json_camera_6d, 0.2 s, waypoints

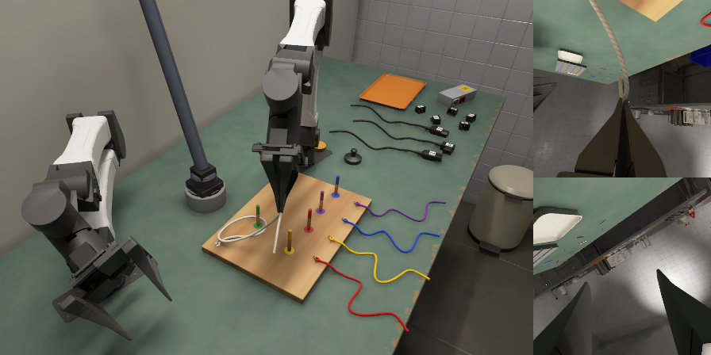R -182 208 611, 72 63 -29, 69 -66 31, 75. L 25 51 717, -10 97 -22, 98 6 -19, 2. Camera 1506, 0 -80 -60
{"right": {"position": [-0.182, 0.208, 0.611], "rotation": [-0.002, 0.422, 0.907, 0.690, -0.656, 0.307], "gripper": 0.075}, "left": {"position": [0.025, 0.051, 0.717], "rotation": [0.170, 0.237, 0.957, 0.981, 0.056, -0.188], "gripper": 0.002}}

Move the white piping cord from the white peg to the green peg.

{"right": {"position": [-0.182, 0.208, 0.611], "rotation": [-0.002, 0.422, 0.907, 0.690, -0.656, 0.307], "gripper": 0.075}, "left": {"position": [0.095, 0.051, 0.769], "rotation": [0.079, 0.203, 0.976, 0.997, -0.023, -0.076], "gripper": 0.000}}
